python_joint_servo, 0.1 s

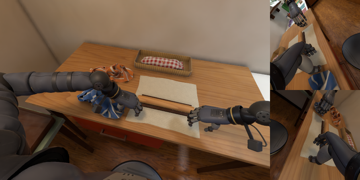R joints 23 65 -34 125 87 -65 -37, 380 -205 901, 1 0 -100, 19 98 0, 50, tips 15 14 124, 21 79 125, 4 79 125, -13 80 122, -27 81 109. L joints 64 59 -84 127 82 -50 -21, 368 114 896, 0 0 -100, -11 99 0, 51, tips 15 -16 124, 21 -82 125, 4 -81 125, -12 -81 122, -28 -83 109. Torso joints 703. Base. Head 15 52. Camera 122 19 1408, 60 16 -79, 26 -97 0
right.servo_j([0.401, 1.128, -0.591, 2.176, 1.521, -1.141, -0.652])
right.gripper.move(0.050)
right.move_thumb(0.015, 0.014, 0.124)
right.move_index(0.021, 0.079, 0.125)
right.move_middle(0.004, 0.079, 0.125)
right.move_ring(-0.013, 0.080, 0.122)
right.move_little(-0.027, 0.081, 0.109)
left.servo_j([1.115, 1.037, -1.460, 2.219, 1.432, -0.864, -0.364])
left.gripper.move(0.051)
left.move_thumb(0.015, -0.016, 0.124)
left.move_index(0.021, -0.082, 0.125)
left.move_middle(0.004, -0.081, 0.125)
left.move_ring(-0.012, -0.081, 0.122)
left.move_little(-0.028, -0.083, 0.109)
torso.move(0.703)
base.move(0.000, 0.000, 0.000)
head.move(0.261, 0.907)

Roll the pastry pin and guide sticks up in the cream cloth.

right.servo_j([0.391, 1.137, -0.596, 2.152, 1.579, -1.166, -0.772])
right.gripper.move(0.049)
right.move_thumb(0.015, 0.015, 0.124)
right.move_little(-0.028, 0.081, 0.109)
left.servo_j([1.111, 1.036, -1.462, 2.217, 1.434, -0.862, -0.376])
left.gripper.move(0.046)
left.move_thumb(0.015, -0.020, 0.124)
left.move_index(0.021, -0.079, 0.125)
left.move_middle(0.004, -0.079, 0.125)
left.move_ring(-0.013, -0.079, 0.122)
